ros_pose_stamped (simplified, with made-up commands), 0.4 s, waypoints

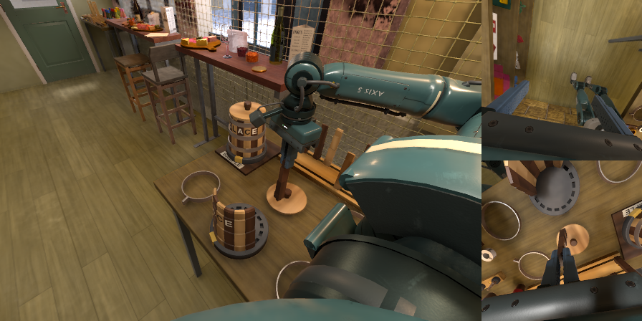R 300 -406 1081, 1 -1 -100, 97 -25 1, 7. L 372 412 1297, 0 0 -100, 0 -100 0, 110. Base. Head -43 41. Camera 91 -57 1425, 55 -51 -66, -68 -73 0
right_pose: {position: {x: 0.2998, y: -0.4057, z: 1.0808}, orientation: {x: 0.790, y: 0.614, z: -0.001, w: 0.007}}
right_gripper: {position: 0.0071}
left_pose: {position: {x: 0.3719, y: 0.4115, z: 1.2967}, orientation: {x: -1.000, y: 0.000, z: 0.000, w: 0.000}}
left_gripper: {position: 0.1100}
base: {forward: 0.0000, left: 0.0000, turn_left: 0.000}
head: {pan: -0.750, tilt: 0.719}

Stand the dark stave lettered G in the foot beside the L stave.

right_pose: {position: {x: 0.3384, y: -0.3054, z: 1.0763}, orientation: {x: 0.585, y: 0.811, z: 0.002, w: 0.000}}
right_gripper: {position: 0.0001}
left_pose: {position: {x: 0.3717, y: 0.4116, z: 1.2968}, orientation: {x: -1.000, y: 0.000, z: 0.000, w: 0.000}}
base: {forward: 0.0000, left: 0.0001, turn_left: 0.000}
head: {pan: -0.748, tilt: 0.720}
